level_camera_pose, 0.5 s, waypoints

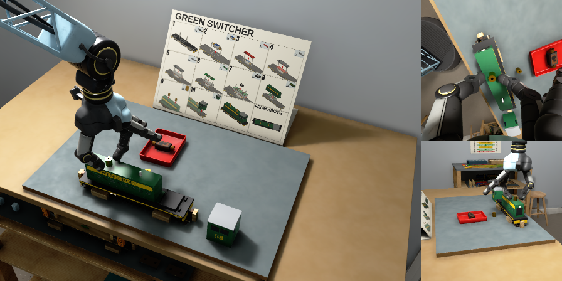R -205 729 753, 1 100 0, 71 -1 70, 25, tips 0 -25 176, 30 125 157, 0 23 178, -30 123 159. Camera 857, 3 66 75, 100 -5 0
R449682438501600500571499570025t500500500i500500500m500500500r500500500

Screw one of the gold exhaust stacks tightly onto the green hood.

R449682438500600500484500599025r500502498
